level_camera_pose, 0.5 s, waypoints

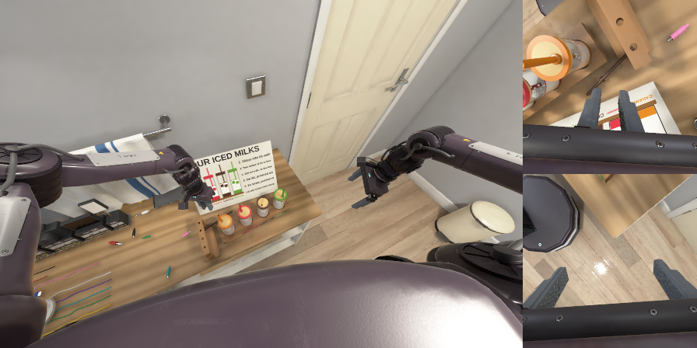R 352 581 327, -26 96 4, 17 0 99, 110. L -230 684 311, 12 98 -13, -97 15 21, 22. Base. Camera 831, 0 82 58, 100 0 0
R588645332474596504517500599110 L443671328512598487403515521022 B500500500

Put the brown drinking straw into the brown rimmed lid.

L446682331511597478433523570025
